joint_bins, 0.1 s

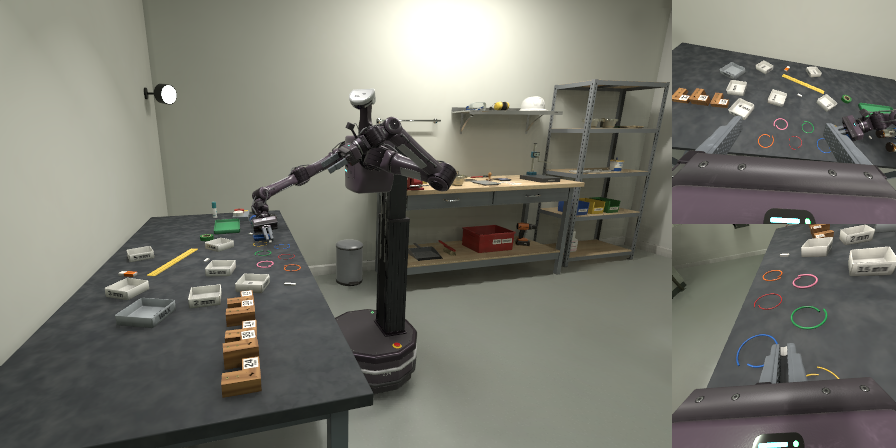R joints 64 9 -78 49 -50 31 -146, 552 139 885, -13 86 -49, 99 10 -9, 9. L joints 112 134 -60 144 -69 18 -67, 345 417 1229, 86 -5 -51, -1 -100 9, 110. Torso joints 745. Base. Camera 666 1751 1359, -25 -94 -25, -97 26 0

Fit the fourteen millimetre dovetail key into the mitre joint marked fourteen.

130 132 135 138 122 119 145 0 128 128 128 128 128 128 128 255 128 128 128 128
